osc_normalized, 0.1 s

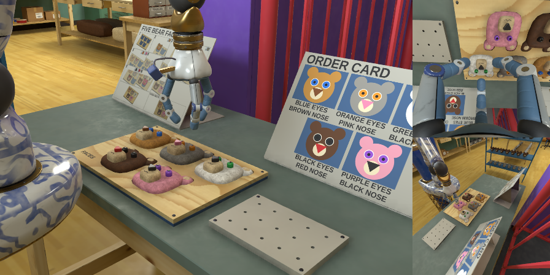R 411 -158 178, 1 -1 -100, 48 88 0, 45, tips 0 -30 147, 27 15 146, -26 15 146. Base. Camera -158 -793 488, 64 66 -38, 72 -69 0

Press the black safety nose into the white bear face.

[-0.045, 0.003, 0.028, 0.000, 0.000, 0.000, 0.37, 0.000, 0.000, 0.000, 0.000, 0.000, 0.000, 0.000, 0.000, 0.000, 0.000, 0.000, 0.000]
